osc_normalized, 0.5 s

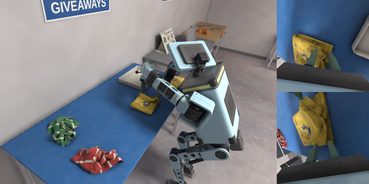R 396 -20 868, 15 55 -82, 1 -83 -56, 33. L 551 -10 869, -5 42 -90, 1 -91 -42, 35. Base. Camera 3 1149 1694, 37 -74 -56, -87 -50 8

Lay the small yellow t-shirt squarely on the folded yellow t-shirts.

[0.004, -0.072, 0.259, -0.410, 0.018, -0.001, 0.26, 0.004, -0.067, 0.254, -0.294, 0.009, 0.000, 0.26, 0.000, 0.000, 0.000]
